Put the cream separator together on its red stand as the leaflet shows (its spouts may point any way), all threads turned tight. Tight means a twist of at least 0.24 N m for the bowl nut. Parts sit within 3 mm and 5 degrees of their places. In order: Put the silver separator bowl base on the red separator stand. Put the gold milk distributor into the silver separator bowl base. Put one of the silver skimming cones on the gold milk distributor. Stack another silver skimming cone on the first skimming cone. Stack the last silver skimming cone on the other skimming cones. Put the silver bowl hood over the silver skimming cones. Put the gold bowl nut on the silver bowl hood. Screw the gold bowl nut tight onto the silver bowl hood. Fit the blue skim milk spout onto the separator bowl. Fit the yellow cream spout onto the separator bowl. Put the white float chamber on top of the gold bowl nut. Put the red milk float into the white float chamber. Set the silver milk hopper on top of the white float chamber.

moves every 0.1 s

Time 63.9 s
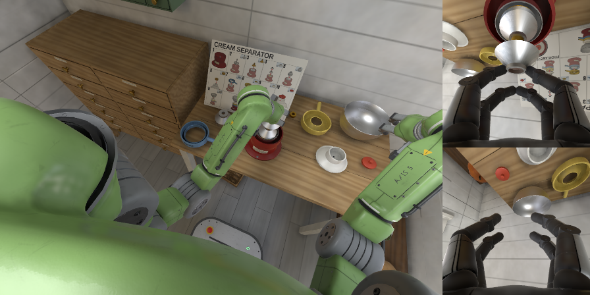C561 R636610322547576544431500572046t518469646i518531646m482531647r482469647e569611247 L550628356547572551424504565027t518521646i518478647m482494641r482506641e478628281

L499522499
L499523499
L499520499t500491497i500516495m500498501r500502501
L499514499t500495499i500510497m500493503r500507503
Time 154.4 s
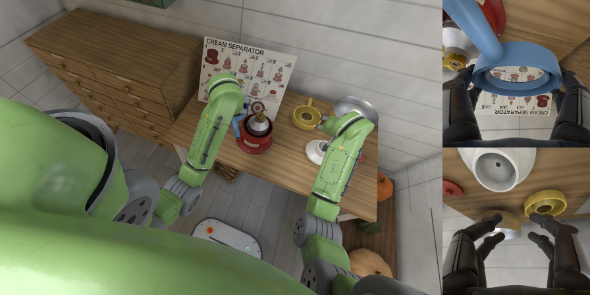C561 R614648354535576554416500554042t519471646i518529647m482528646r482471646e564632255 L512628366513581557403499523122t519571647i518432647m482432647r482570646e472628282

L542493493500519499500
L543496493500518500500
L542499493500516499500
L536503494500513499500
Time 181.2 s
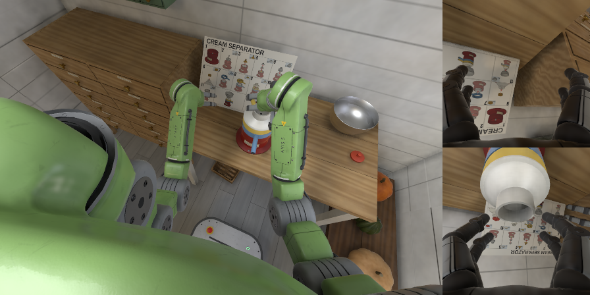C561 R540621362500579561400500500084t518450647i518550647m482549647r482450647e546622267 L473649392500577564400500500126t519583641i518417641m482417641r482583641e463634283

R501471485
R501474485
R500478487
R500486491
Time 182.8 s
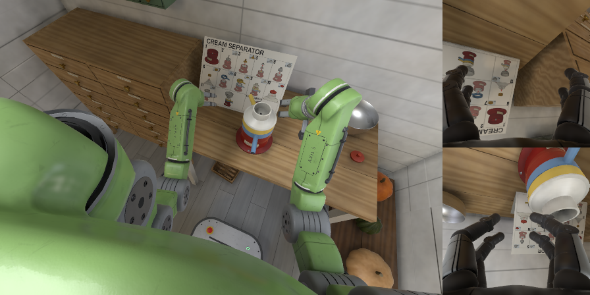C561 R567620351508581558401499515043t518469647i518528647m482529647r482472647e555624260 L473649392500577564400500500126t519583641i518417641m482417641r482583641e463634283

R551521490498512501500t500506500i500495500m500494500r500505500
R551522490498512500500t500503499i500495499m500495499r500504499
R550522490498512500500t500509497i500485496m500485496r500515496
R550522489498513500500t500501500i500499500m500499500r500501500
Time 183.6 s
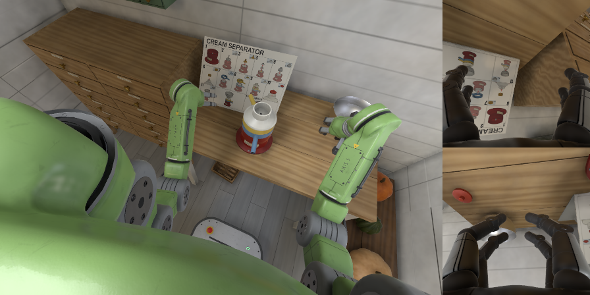C561 R609639343524585548412498548029t518477647i518522647m482522647r482478646e566629255 L473649392500577564400500500126t519583641i518417641m482417641r482583641e463634283

R550522490498512500500
R549522490498512500500
R549523490498511500500
R549523490498510500500
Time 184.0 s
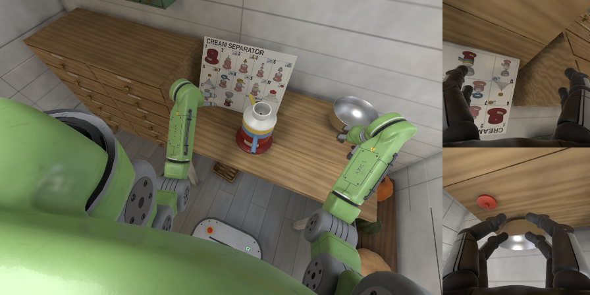C561 R630649339530586540421499561030t518477647i518523647m482523647r482478646e573629256 L473649392500577564400500500126t519583641i518417641m482417641r482583641e463634283

R547522491499509500500
R542520492499508500500
R534518494499506499500
R525515496499504499500
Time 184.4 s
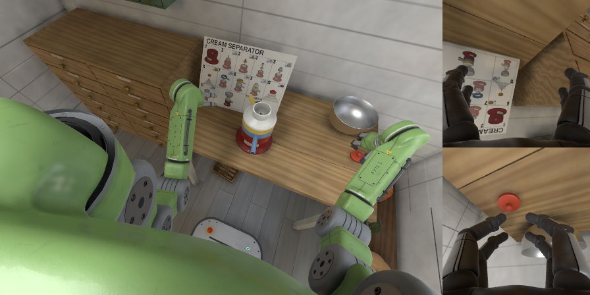C561 R648658336534588535429500570030t518477647i518523647m482523647r482477646e580627258 L473649392500577564400500500126t519583641i518417641m482417641r482583641e463634283

R514510497
R506503498
R501499499501501500500
R499499500
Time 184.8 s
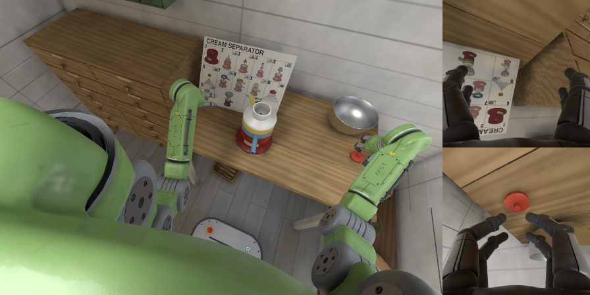C561 R653661335534588534430500571030t518477647i518523647m482523647r482477646e581627258 L473649392500577564400500500126t519583641i518417641m482417641r482583641e463634283

hold
hold
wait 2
R498498500
hold
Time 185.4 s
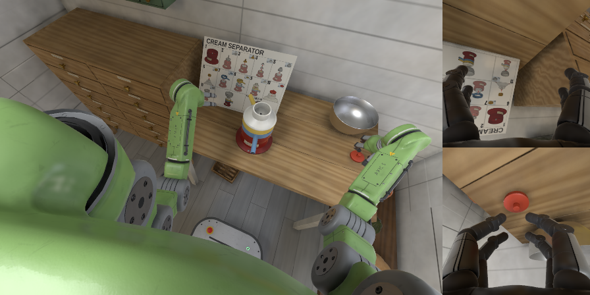C561 R652661335534587534430500572030t518477647i518523647m482523647r482477646e581627258 L473649392500577564400500500126t519583641i518417641m482417641r482583641e463634283

hold
hold
R502507503
R505514506500500499500
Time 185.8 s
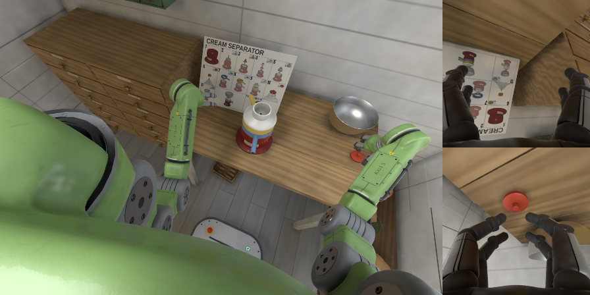C561 R653662336535587534430500572030t518477647i518523647m482523647r482477646e581626258 L473649392500577564400500500126t519583641i518417641m482417641r482583641e463634283

R507518507
R507518507
R506516506500500500500
R505513504
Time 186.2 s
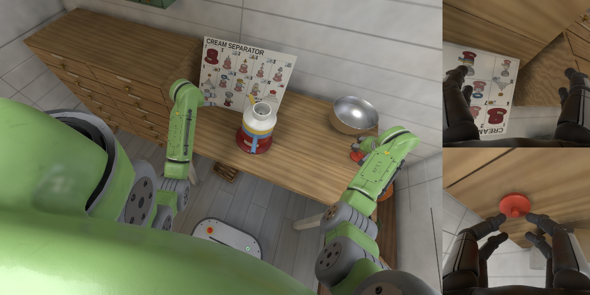C561 R656670339535588533430500572030t518477647i518523647m482523647r482477646e583625260 L473649392500577564400500500126t519583641i518417641m482417641r482583641e463634283

R503507502
hold
hold
hold
Rt500506500i500494500m500494500r500505500
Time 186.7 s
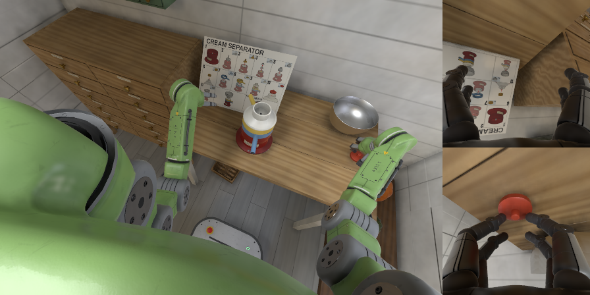C561 R657672340535587534430500572030t518477647i518523647m482523647r482477646e584625261 L473649392500577564400500500126t519583641i518417641m482417641r482583641e463634283

Rt500512500i500489500m500489500r500511500
Rt500503499i500495499m500495499r500504499
Rt500507498i500490497m500490497r500510497
Rt500503500i500497500m500497500r500503500
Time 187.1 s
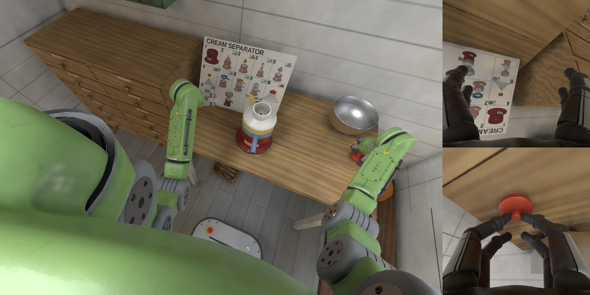C561 R657672340535587534430500572015t518484646i518515646m482515646r482485646e584625261 L473649392500577564400500500126t519583641i518417641m482417641r482583641e463634283

Rt500502500i500498500m500498500r500501500
Rt500503499i500495498m500496499r500504499
Rt500507497i500488495m500491496r500509496
Rt500508497m500490496r500510496
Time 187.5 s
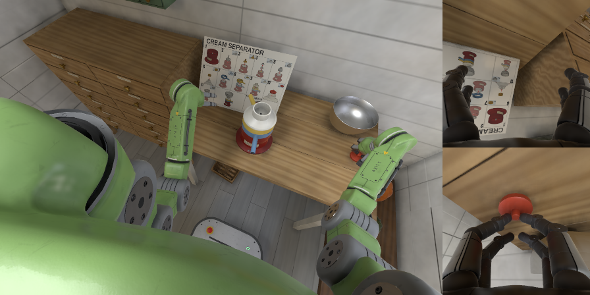C561 R657672340535587534430500572010t518486646i518513645m482509645r482490644e584625261 L473649392500577564400500500126t519583641i518417641m482417641r482583641e463634283

Rt500509497i500488496m500492497r500508497
hold
hold
R499494499500499500500i500488495
R498483499
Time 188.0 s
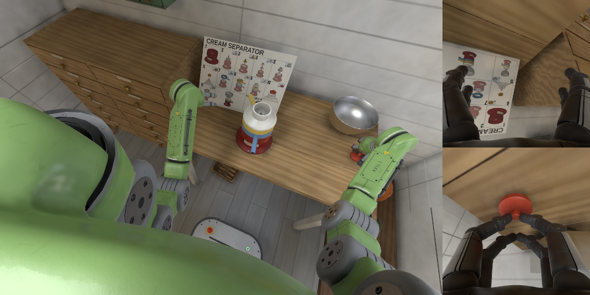C561 R656670340535588534430500571009t518487646i518512646m482506643r482493643e584625261 L473649392500577564400500500126t519583641i518417641m482417641r482583641e463634283

R492472501500498500500
R481466504500496500500
R472463505500494500500
R465462507500493500500
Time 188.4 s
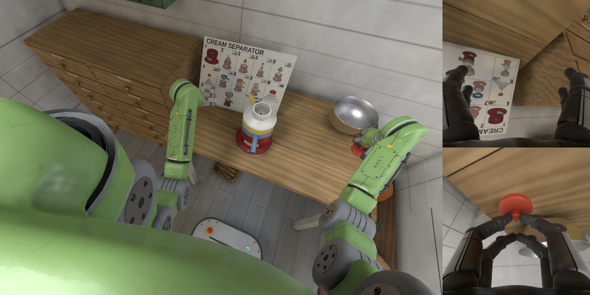C561 R648656341533587536425500567009t518487646i518512646m482506643r482493643e582625261 L473649392500577564400500500126t519583641i518417641m482417641r482583641e463634283

R461463508500492500500
R459466509499491500500
R458467509499491501500
R457468509500491501500
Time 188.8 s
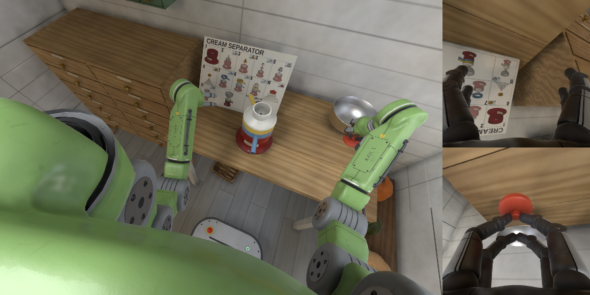C561 R631642345528587540418501557009t518487646i518512646m482506643r482493643e577624263 L473649392500577564400500500126t519583641i518417641m482417641r482583641e463634283

R456469509500490501500
R454471509500489500500
R453473509499489500500
R453475510499489501500
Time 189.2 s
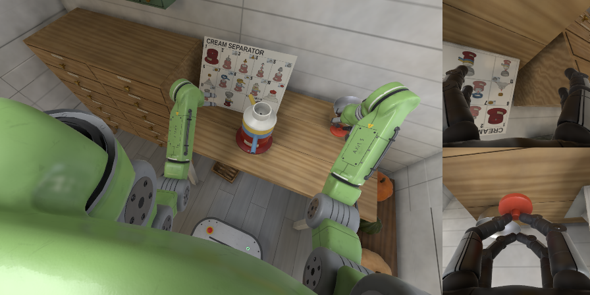C561 R612631350522587543410501544009t518487646i518512646m482506643r482493643e572621265 L473649392500577564400500500126t519583641i518417641m482417641r482583641e463634283

R453476510500489501500
R452478510500489501500
R451480510500489501500
R450482510500489500500
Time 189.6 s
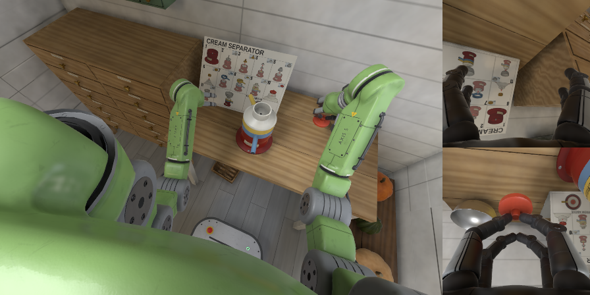C561 R592622354515587547405500530009t518487646i518512646m482506643r482493643e566618269 L473649392500577564400500500126t519583641i518417641m482417641r482583641e463634283

R449484510500489500500
R449486510500489500500
R450488511500490501500
R449491511500490501500
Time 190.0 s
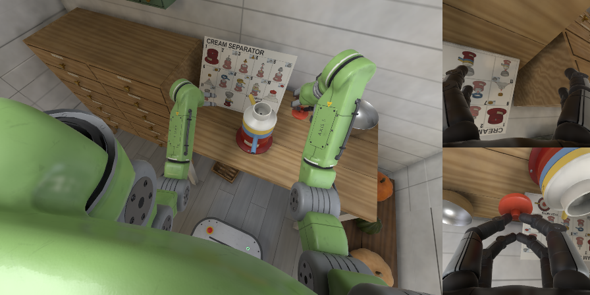C561 R570617359508587548401501515009t518487646i518512646m482506644r482493643e559615272 L473649392500577564400500500126t519583641i518417641m482417641r482583641e463634283

R449493510500491501500
R449495509500492500500
R453497509500493500500
R459500508500494501500
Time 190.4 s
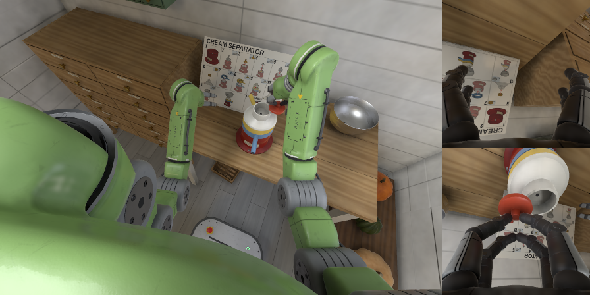C561 R550615364503588548400501504009t518487646i518512646m482506644r482493643e550612276 L473649392500577564400500500126t519583641i518417641m482417641r482583641e463634283

R467501506501495501500
R475503504501496500500
R483503502
R493501500500499501500
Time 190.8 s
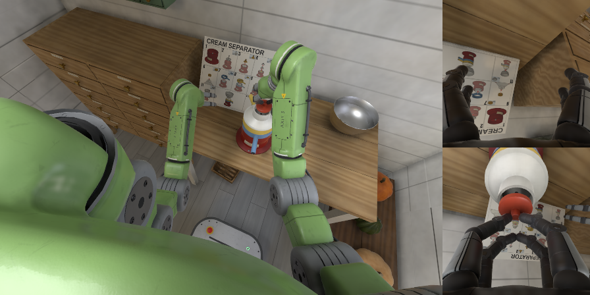C561 R540617366501587549400501500009t518487646i518512646m482506644r482493643e546612277 L473649392500577564400500500126t519583641i518417641m482417641r482583641e463634283

hold
hold
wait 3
R501499498
hold
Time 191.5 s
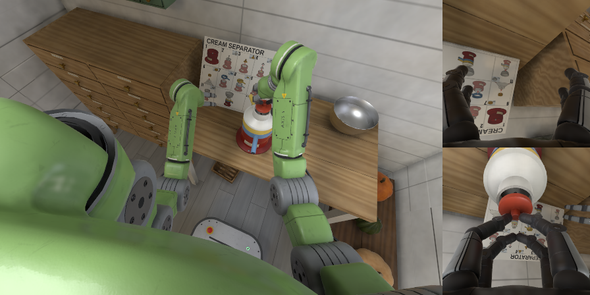C561 R540617366500588548400500500009t518487646i518512646m482506644r482493643e546612277 L473649392500577564400500500126t519583641i518417641m482417641r482583641e463634283

hold
hold
R501505498
R501511498
R501514499
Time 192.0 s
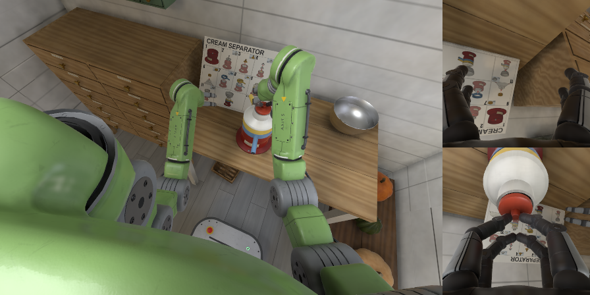C561 R541620366500588548400500500009t518487646i518512646m482506644r482493643e546614276 L473649392500577564400500500126t519583641i518417641m482417641r482583641e463634283

R500513499
R500513498
R500511498
R501506499501500500500
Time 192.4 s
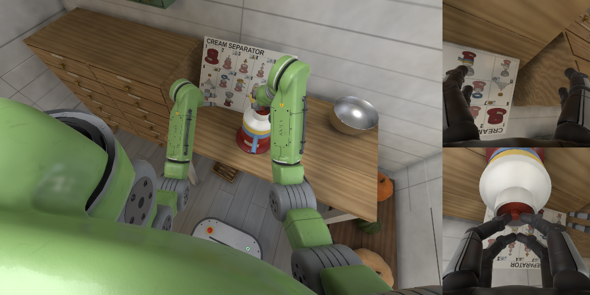C561 R540625366500588548400500500009t518487646i518512646m482506644r482493643e546617274 L473649392500577564400500500126t519583641i518417641m482417641r482583641e463634283

hold
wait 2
Rt500504498i500494498m500497499r500503499
Rt500501500i500499500m500499500r500501500
Rt500499500i500501500m500501500r500499500
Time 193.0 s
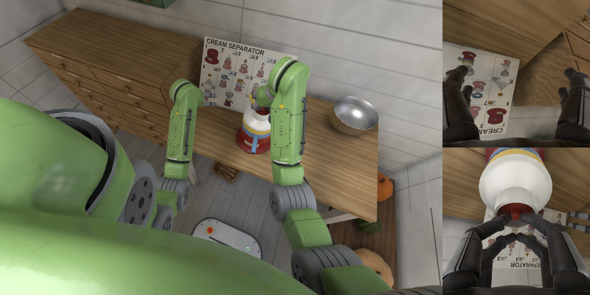C561 R541625366500587549400500500011t518486647i518513646m482506644r482493644e546617274 L473649392500577564400500500126t519583641i518417641m482417641r482583641e463634283

Rt500498500i500502500m500502500r500498500
Rt500498500i500502500m500503500r500497500
Rt500497500i500503500m500503500r500497500
Rt500496500i500504500m500508501r500493501
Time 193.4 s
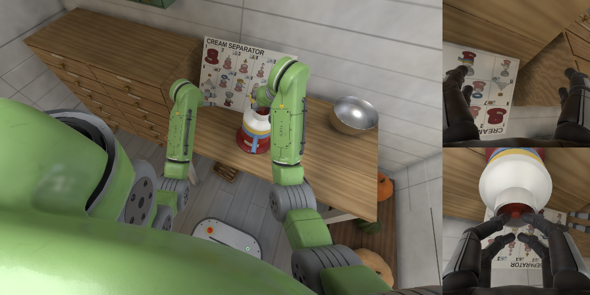C561 R541625366500587549400500500016t518483647i518516646m482509644r482490644e546617274 L473649392500577564400500500126t519583641i518417641m482417641r482583641e463634283

Ri500504500m500509502r500492502
Rm500508502r500492502
Rm500505502r500495502
Rm500503501r500497501
Ri500501500
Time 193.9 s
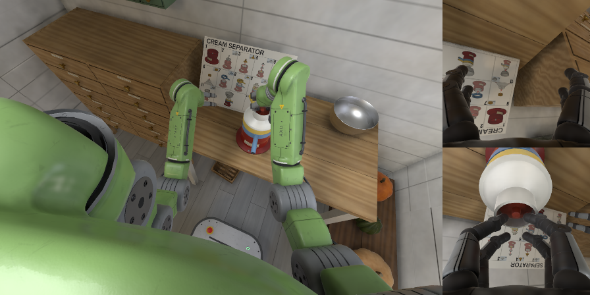C561 R541625366500587549400500500022t518481646i518519646m482518646r482482646e546617274 L473649392500577564400500500126t519583641i518417641m482417641r482583641e463634283

R500494498
R500484498m500501500
R502479499
R505481499500499499500
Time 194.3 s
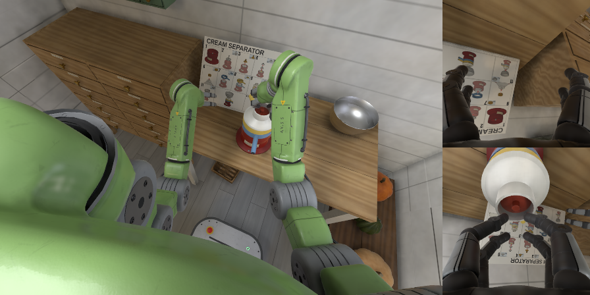C561 R541620366500587549400500500023t518481646i518520646m482519646r482481646e546615276 L473649392500577564400500500126t519583641i518417641m482417641r482583641e463634283

R513487498499498498500
R523495497498496496500
R534502497498494494500
R543509496498492492500
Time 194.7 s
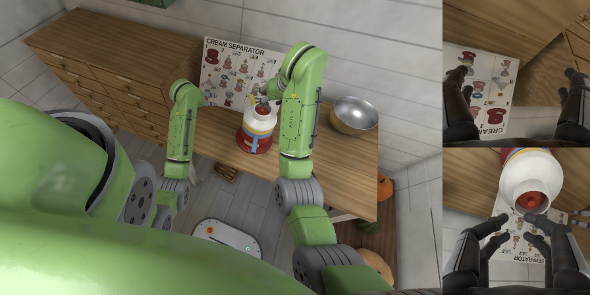C561 R549618365502588547400505494023t518481646i518520646m482520646r482481646e550612277 L473649392500577564400500500126t519583641i518417641m482417641r482583641e464634283

R549511496498491489500
R550514495497489488500
R550516495496488487500
R549517495496488486500
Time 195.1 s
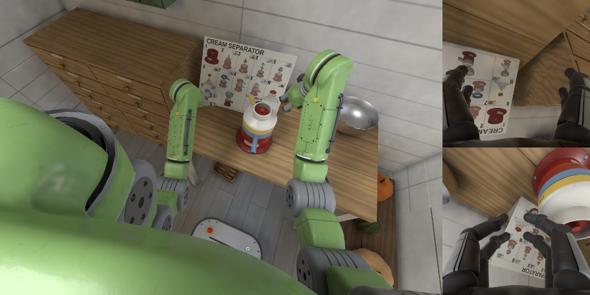C561 R570624364509589544405521478023t518481646i518520646m482520646r482481646e557614275 L473649392500577564400500500126t519583641i518417641m482417641r482583641e463634283

R549517496497489486500
R549518496497489487500
R546519495497490489500
R540518496498492491500
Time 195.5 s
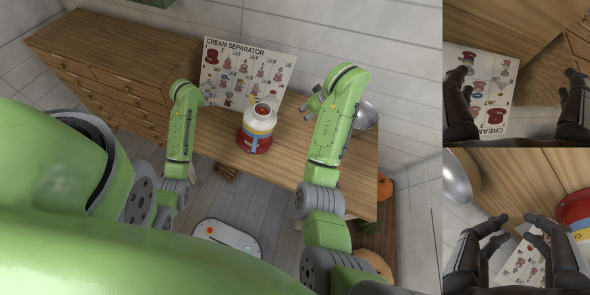C561 R590632362518589542415535462023t518481646i518520646m482520646r482481646e563616272 L473649392500577564400500500126t519583641i518417641m482417641r482583641e463634283

R533514497499494493500
R525511497499496495500
R516507497499498496500
R507503498
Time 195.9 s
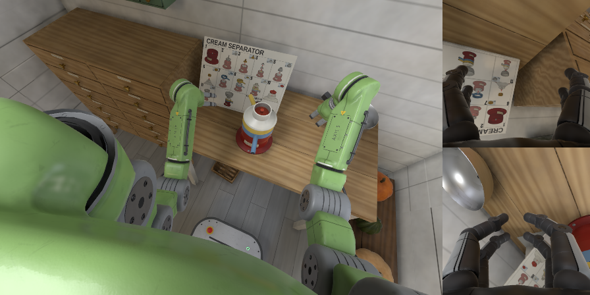C561 R601637361522588541420541455023t518481646i518520646m482520646r482481646e566618271 L473649392500577564400500500126t519583641i518417641m482417641r482583641e463634283

hold
hold
hold
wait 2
R499499499
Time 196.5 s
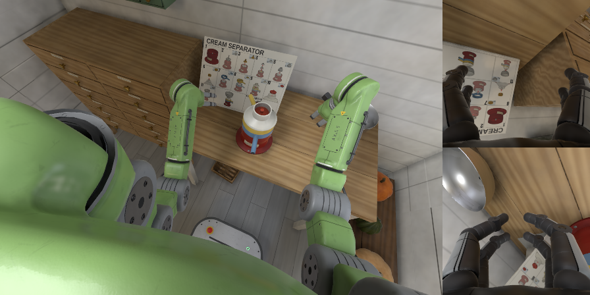C561 R602637361523588541421541455023t518481646i518520646m482520646r482481646e566618271 L473649392500577564400500500126t519583641i518417641m482417641r482583641e463634283

hold
hold
hold
R500497499e500496500 L500497499
R500490499e500488499 L500490499e500494502
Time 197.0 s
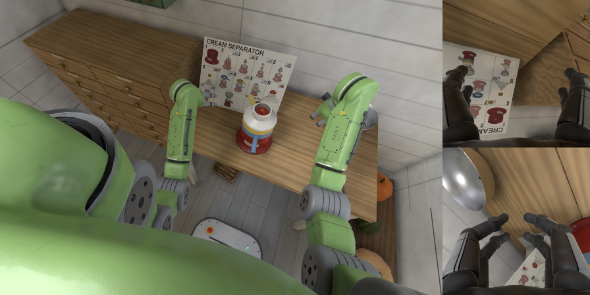C561 R602637361523588541421541455023t518481646i518520646m482520646r482481646e566618271 L473649392500577564400500500126t519583641i518417641m482417641r482583641e463635283

R500482499e500481500 L500482499e500487502
R500476499e501478501 L500475499e500482503
R500474499e501477502 L500474498e500479502
R500477499e501479501 L500477499e500479501
